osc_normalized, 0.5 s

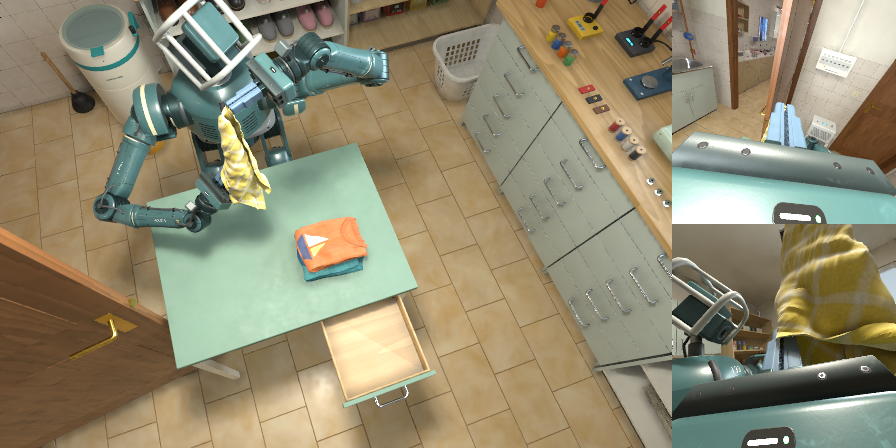R 343 -6 1172, -35 67 66, 89 45 1, 3. L 395 56 1459, 40 -91 -10, -92 -40 0, 3. Base. Camera 1015 108 2184, -39 10 -92, 26 97 0

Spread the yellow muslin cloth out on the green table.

[0.082, -0.161, -0.018, -0.184, -0.098, -0.112, 1.00, 0.055, 0.037, -0.080, 0.073, 0.028, -0.011, 0.91, 0.000, 0.000, 0.000]
